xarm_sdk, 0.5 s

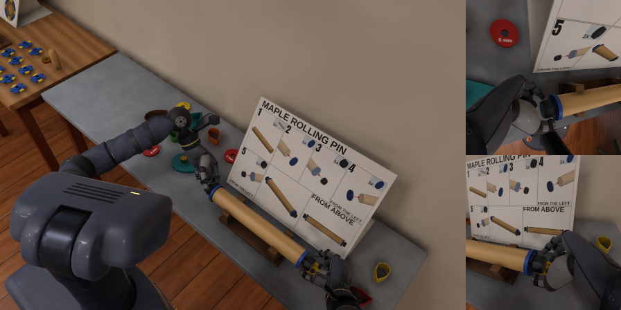R 472 -131 861, 5 70 -71, 100 1 8, 29, tips 15 17 124, 15 77 126, 6 44 74, -10 40 63, -22 39 58. L 469 227 858, -53 -72 -45, -64 -1 77, 29, tips 15 -16 124, 15 -77 125, 6 -44 74, -10 -40 65, -21 -39 58. Base. Camera 19 -274 1795, 48 44 -76, 68 -73 0
right.set_servo_cartesian([472.3, -131.5, 860.8, 173.3, -44.5, 95.5])
right.set_gripper_position(254)
right.move_thumb(15.1, 16.7, 124.4)
right.move_index(15.2, 77.1, 125.7)
right.move_middle(6.3, 43.7, 74.0)
right.move_ring(-9.7, 40.4, 63.3)
right.move_little(-21.5, 39.4, 57.6)
left.set_servo_cartesian([468.9, 226.8, 858.0, 120.3, -27.0, -51.5])
left.set_gripper_position(256)
left.move_thumb(15.2, -16.4, 124.3)
left.move_index(15.1, -76.7, 125.1)
left.move_middle(6.4, -43.8, 73.7)
left.move_ring(-9.7, -40.1, 65.0)
left.move_little(-21.1, -39.1, 57.6)
base.move(0.0, 0.0, 0.0)

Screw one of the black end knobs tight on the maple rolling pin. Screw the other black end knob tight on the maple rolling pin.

right.set_servo_cartesian([470.2, -131.1, 859.7, 146.9, -39.9, 113.4])
right.set_gripper_position(253)
right.move_thumb(15.4, 16.1, 124.4)
right.move_index(15.2, 77.6, 125.6)
right.move_middle(6.3, 43.4, 74.2)
right.move_ring(-9.7, 40.4, 66.3)
right.move_little(-21.3, 39.3, 59.9)
left.set_servo_cartesian([469.3, 226.5, 856.7, 104.6, -13.8, -46.4])
left.move_thumb(15.3, -17.0, 124.3)
left.move_index(15.2, -77.1, 125.1)
left.move_middle(6.4, -43.8, 74.1)
left.move_ring(-9.7, -40.0, 66.1)
left.move_little(-21.2, -39.0, 59.4)
base.move(0.1, 0.0, 0.0)
